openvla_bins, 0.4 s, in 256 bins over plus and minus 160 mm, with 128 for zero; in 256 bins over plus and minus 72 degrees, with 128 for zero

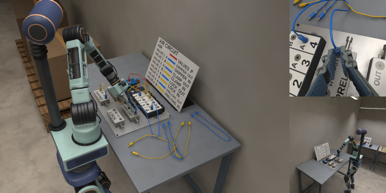R -69 70 1681, 55 81 21, -52 53 -67, 13. Base. Camera 1161, 1 -79 -61

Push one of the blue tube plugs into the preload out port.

127 135 134 128 128 128 1 128 128 128
